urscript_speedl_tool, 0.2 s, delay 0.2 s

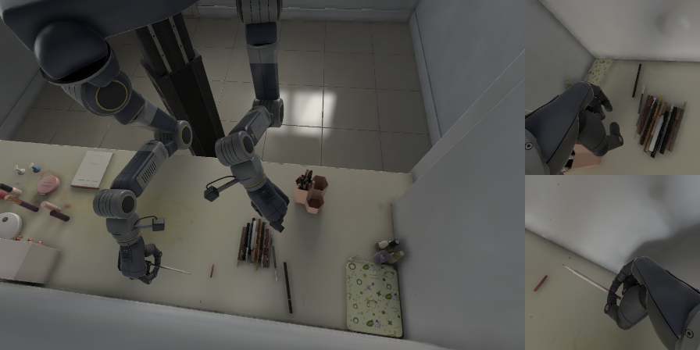R -331 763 110, 19 98 3, -17 6 -98, 0, tips 18 38 106, 19 52 108, 7 45 63, -10 43 56, -22 42 51. L -24 703 221, -3 100 -3, -70 0 71, 11, tips 17 -29 107, 18 -66 108, 6 -43 74, -10 -40 66, -22 -39 60. Camera 841, -5 89 45, 100 5 0

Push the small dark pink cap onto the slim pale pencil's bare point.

speedl(in_tool([-0.027, 0.020, -0.020, -0.39, 0.34, -0.70]), a=5) # right
rq_move(255) # right
set_thumb([0.000, 0.000, 0.000]) # right
set_index([0.000, 0.000, 0.000]) # right
set_middle([0.000, 0.000, 0.000]) # right
set_ring([0.000, 0.000, 0.000]) # right
set_little([0.000, 0.000, 0.000]) # right
speedl(in_tool([0.187, 0.051, 0.092, -0.01, 0.03, -0.12]), a=5) # left
rq_move(227) # left
set_thumb([0.000, 0.000, 0.000]) # left
set_index([0.000, 0.000, 0.000]) # left
set_middle([0.000, 0.000, 0.000]) # left
set_ring([0.000, 0.000, 0.000]) # left
set_little([0.000, 0.000, 0.000]) # left
